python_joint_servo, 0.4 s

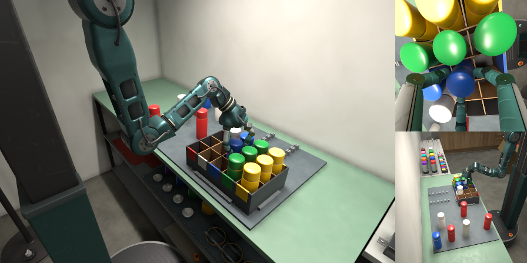R joints 1 0 117 -32 -79 -141, 440 -81 161, 11 -11 -99, -70 70 -15, 54, tips 0 -35 152, 31 18 152, -31 18 152. Torso joints 755. Base. Camera -94 -522 632, 54 66 -52, 78 -63 0
arm.servo_j([0.025, 0.005, 2.045, -0.554, -1.387, -2.469])
arm.gripper.move(0.054)
arm.move_thumb(0.000, -0.035, 0.152)
arm.move_index(0.031, 0.018, 0.152)
arm.move_middle(-0.031, 0.018, 0.152)
torso.move(0.755)
base.move(0.000, 0.000, 0.000)

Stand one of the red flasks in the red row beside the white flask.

arm.servo_j([0.021, 0.029, 2.106, -0.545, -1.458, -2.516])
arm.gripper.move(0.075)
arm.move_thumb(0.000, -0.046, 0.152)
arm.move_index(0.040, 0.023, 0.152)
arm.move_middle(-0.040, 0.023, 0.152)
